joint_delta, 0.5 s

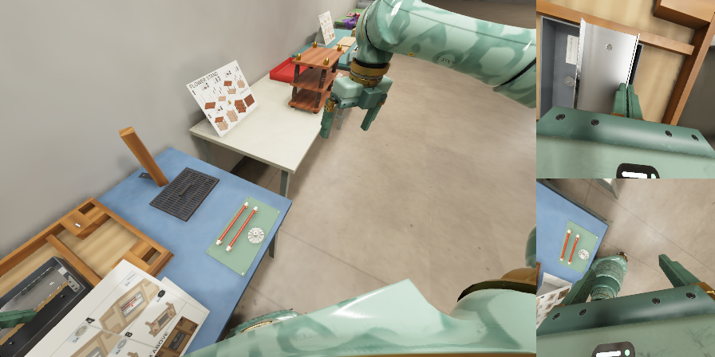R joints 111 58 -92 102 141 -121 85, 474 -315 391, 0 0 -100, 0 -100 0, 110. L joints 62 93 -98 91 121 -43 -49, 323 556 100, 20 -18 -96, -68 -73 0, 1. Torso joints 330. Base. Head -15 50. Camera 143 -20 662, 62 -17 -77, -26 -97 0

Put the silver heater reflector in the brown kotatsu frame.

R500501500501500500500500 L464458466412591547362499 B500500500
